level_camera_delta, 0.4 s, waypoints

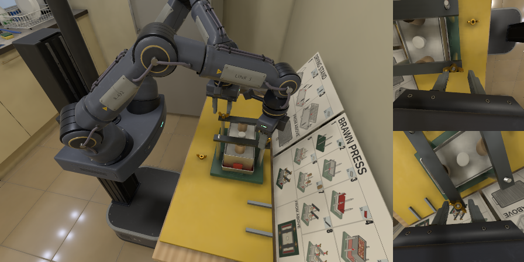R 204 496 452, 0 100 0, 61 0 79, 42. L 75 495 610, 0 100 0, -92 0 38, 41. Base. Camera 665, -3 70 71, 100 5 0

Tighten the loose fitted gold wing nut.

R500500500499500500500 L506500484499500500501 B500500500
